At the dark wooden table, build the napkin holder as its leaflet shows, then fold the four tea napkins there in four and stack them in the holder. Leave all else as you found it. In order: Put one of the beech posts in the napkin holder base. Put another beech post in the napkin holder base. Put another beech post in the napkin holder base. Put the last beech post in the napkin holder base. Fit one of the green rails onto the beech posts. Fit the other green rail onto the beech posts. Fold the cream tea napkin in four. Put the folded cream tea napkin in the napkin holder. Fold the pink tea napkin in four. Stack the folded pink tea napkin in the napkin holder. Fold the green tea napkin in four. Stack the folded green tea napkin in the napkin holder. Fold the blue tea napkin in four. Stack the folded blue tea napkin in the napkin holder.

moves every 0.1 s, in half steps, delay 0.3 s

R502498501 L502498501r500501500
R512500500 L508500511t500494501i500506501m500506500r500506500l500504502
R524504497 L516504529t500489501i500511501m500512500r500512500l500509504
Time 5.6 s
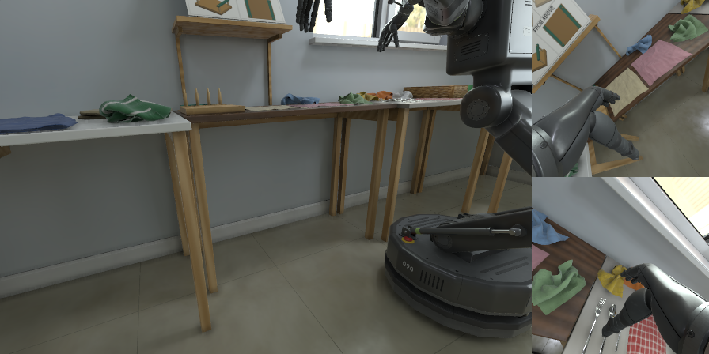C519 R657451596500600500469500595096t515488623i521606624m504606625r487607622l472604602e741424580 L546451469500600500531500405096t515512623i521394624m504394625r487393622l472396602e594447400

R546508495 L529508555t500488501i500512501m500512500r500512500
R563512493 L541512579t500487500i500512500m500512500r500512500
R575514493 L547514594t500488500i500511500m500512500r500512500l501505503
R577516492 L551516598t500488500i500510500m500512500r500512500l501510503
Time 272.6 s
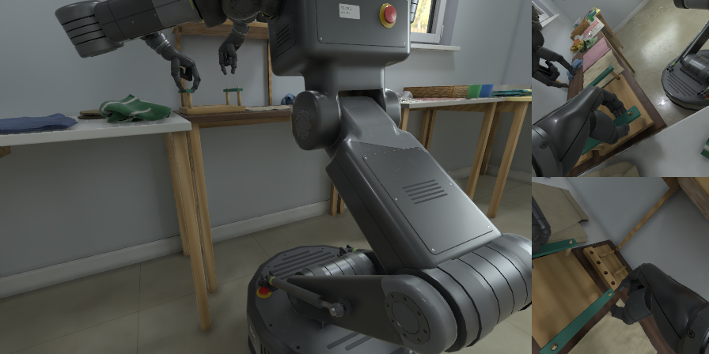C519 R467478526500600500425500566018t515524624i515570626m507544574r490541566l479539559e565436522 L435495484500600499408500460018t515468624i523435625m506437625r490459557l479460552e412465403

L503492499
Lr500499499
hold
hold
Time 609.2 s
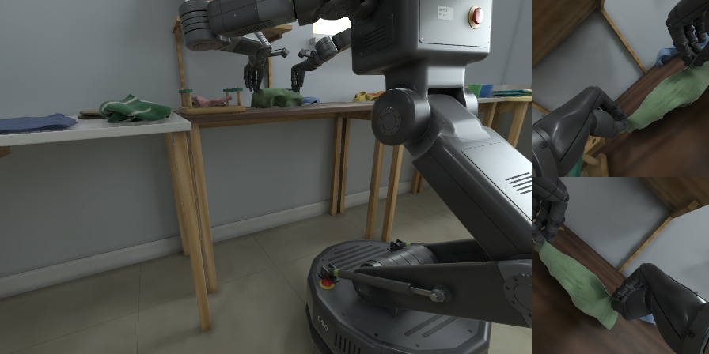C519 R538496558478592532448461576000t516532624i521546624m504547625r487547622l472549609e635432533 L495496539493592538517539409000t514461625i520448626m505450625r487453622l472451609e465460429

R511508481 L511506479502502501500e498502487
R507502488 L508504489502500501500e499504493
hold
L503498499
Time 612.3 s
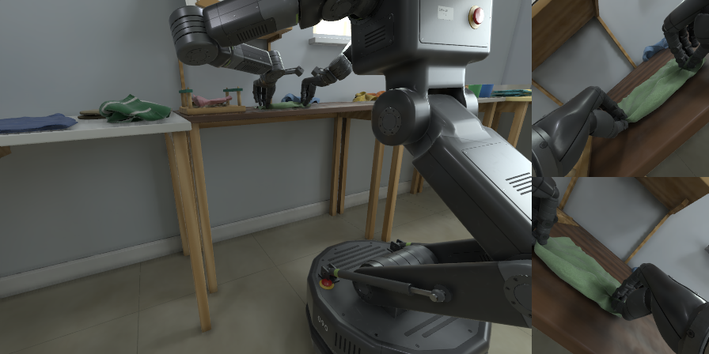C519 R546510540473588539450453573000t516532624i521546624m504547625r487547622l472549609e625429531 L505510518491588546516547413000t514461625i520448626m505450625r487453622l472451609e464468413

Ri500515500m500510500r501507499l501506499 Li500489500m500492500r501493499l501493499
Ri500506499m500504500l501505500 Lt500504500i500497499r500496500l501496500
Rm500501500
Ri500499499 Li500501500
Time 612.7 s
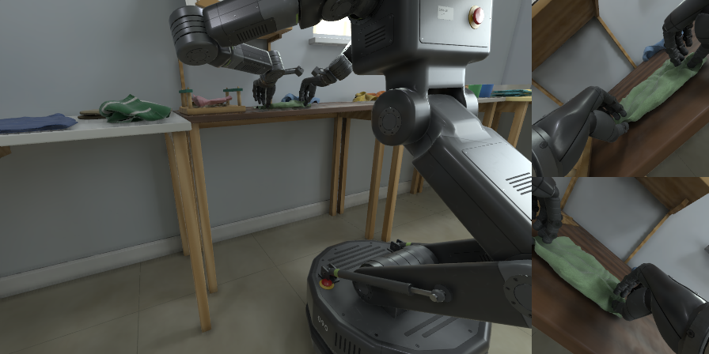C519 R546510540473588539450453573015t515531624i521560626m504562625r487562622l472564610e625429531 L505510518491588546516547413017t515468624i521437626m504436626r487438622l472436610e464468413

hold
hold
R506492494 L506490489498500499500
R509484487e511506504 L508480481496502498500
R515472481498500499500e526502507 L507464474492504498500e492470485
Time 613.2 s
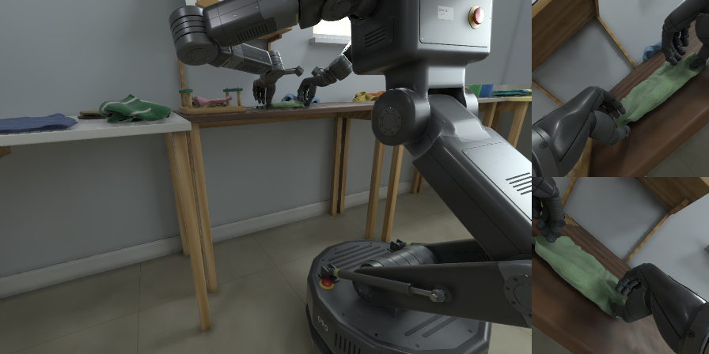C519 R546510540473588539450453573023t515528624i521566625m504566625r488566621l473568610e625429531 L505510518491588546516547413024t515472624i521434625m504434625r487434622l473432610e464468413

R518466480495500497500e529492505 L507452474488508498500e491458484
R519456485493500496500 L504440480483514498500e491446484
R522456489491500495500 L503440486480518498500e492450489
R524454497492500493500 L502450496482522499500
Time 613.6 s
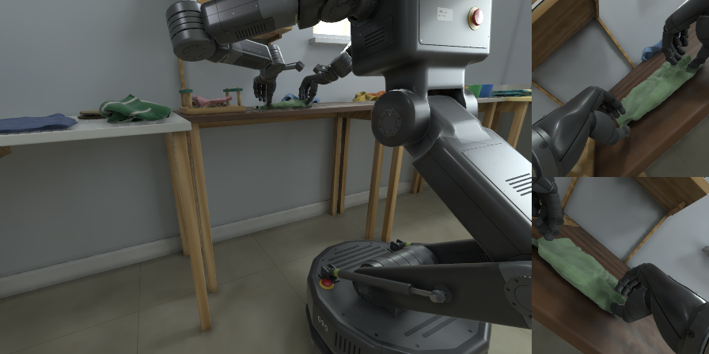C519 R547508538474589538450454573023t515528624i521566625m504566625r488566621l473568610e627429531 L506506514493590543515544411023t515472624i521434625m504434625r487434622l473432610e463466411

R525454504492500493500 L503464506486526501500
R528462515490498493500 L505480512487528502500
R530470523489498494500 L506484515487528502500
R533478532491496495500 L507486517487528502500
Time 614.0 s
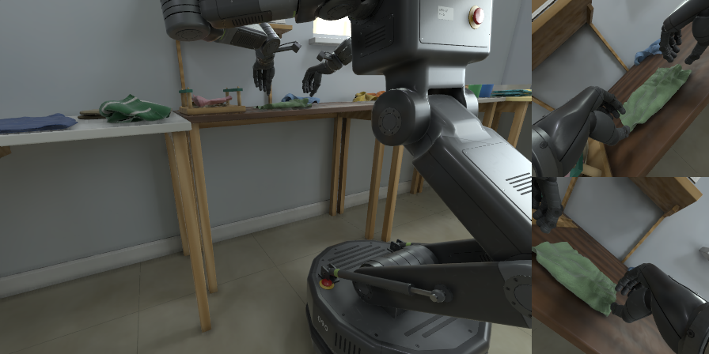C519 R551500536477591533448459576023t515528624i521566625m504566625r488566621l473568610e633422530 L506497512498594533504533406023t515472624i521434625m504434625r487434622l473432610e462457409

R534482534491496495500e558496498 L507488517489528503500
R533482536494496494500e564504500 L506488519489530503500
R533482536492496493500e562508500 L506486519489530503500
R534484534492496493500e554510497 L507486520489530503500
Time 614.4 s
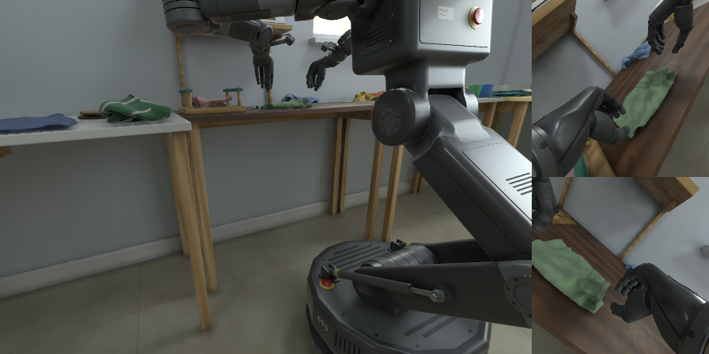C519 R557495541480594527446466577023t515528624i521566625m504566625r488566621l473568610e643416529 L507494515502597525486525404023t515472624i521434625m504434625r487434622l473432610e461453411

R531482535493496496500e557508497 L508486518489528503500
R532484533493496496500e547504494 L508488518489528503500
R532484533493496496500e541498491 L507488517489528503500
R528486529494498494500e532498492 L505488516490524501500
